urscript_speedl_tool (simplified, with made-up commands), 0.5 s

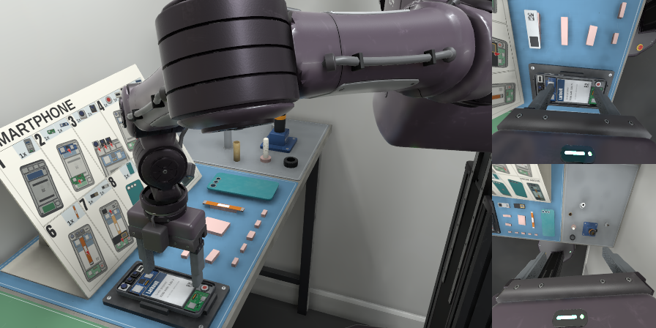R 39 169 1013, 0 100 0, 17 0 99, 110. L -122 502 548, 0 100 0, 94 0 -35, 78. Base. Camera 548, 0 48 88, 100 1 0

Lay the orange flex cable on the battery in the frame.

right: speedl(in_tool([0.000, 0.002, 0.001, 0.00, 0.00, 0.00]), a=5)
right: rq_move(0)
left: speedl(in_tool([0.203, -0.017, -0.024, 0.01, -0.01, -0.03]), a=5)
left: rq_move(7)
set_base([0.000, 0.000, 0.000])
